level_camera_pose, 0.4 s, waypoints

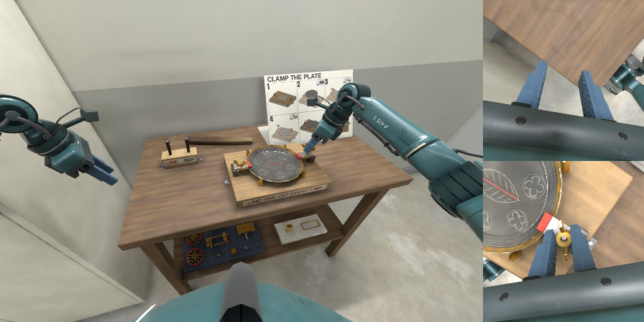R 237 378 511, -29 94 17, 52 0 85, 19. L -347 335 331, 26 94 22, 64 0 -77, 40. Base. Head 0 41. Camera 482, 0 66 76, 100 0 0
R559595378471594517552500585019 L413584333526594522564500423040 B500500500 E500500

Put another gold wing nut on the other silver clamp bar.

R559597378471594517552500585000
